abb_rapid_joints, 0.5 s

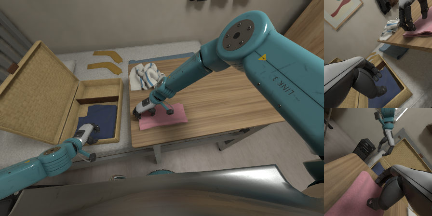R joints 101 -4 -147 79 20 13 70, 443 52 281, 7 1 -100, -8 100 1, 50, tips 15 14 124, 21 79 125, 4 79 125. L joints 4 69 -50 127 -15 -52 85, 361 296 266, 18 0 -98, -98 0 -18, 25, tips 15 -27 124, 21 -67 125, 4 -66 125. Torso joints 313. Base. Head -5 58. Camera 135 -6 838, 53 -5 -85, -9 -100 0
T_ROB_R: MoveAbsJ [100.9,-3.6,-146.5,78.6,19.7,12.8,70.1], vmax, fine, tool0;
T_ROB_R: g_MoveTo 50.1;
T_ROB_R: Set_thumb [15.0,14.3,124.3];
T_ROB_R: Set_index [21.1,79.3,125.2];
T_ROB_R: Set_middle [4.2,79.3,125.3];
T_ROB_L: MoveAbsJ [3.9,68.6,-49.6,127.0,-14.7,-51.5,85.4], vmax, fine, tool0;
T_ROB_L: g_MoveTo 25.0;
T_ROB_L: Set_thumb [15.0,-26.9,124.1];
T_ROB_L: Set_index [21.0,-67.2,125.0];
T_ROB_L: Set_middle [4.5,-66.5,125.2];
Set_torso [313.2];
Set_base [0.0,0.0,0.0];
Set_head [-5.1,58.0];

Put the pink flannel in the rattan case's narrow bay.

T_ROB_R: MoveAbsJ [97.5,-4.7,-146.6,72.1,13.3,18.4,77.9], vmax, fine, tool0;
T_ROB_R: g_MoveTo 50.2;
T_ROB_R: Set_thumb [15.1,14.0,124.3];
T_ROB_R: Set_index [21.1,79.4,125.1];
T_ROB_R: Set_middle [4.2,79.4,125.2];
T_ROB_L: MoveAbsJ [4.0,68.7,-49.6,127.2,-14.6,-51.6,85.4], vmax, fine, tool0;
T_ROB_L: g_MoveTo 25.1;
T_ROB_L: Set_thumb [15.1,-26.2,124.0];
T_ROB_L: Set_index [21.8,-67.3,125.0];
T_ROB_L: Set_middle [4.5,-66.4,125.2];
Set_torso [312.1];
Set_base [0.1,0.2,0.0];
Set_head [-5.2,58.0];
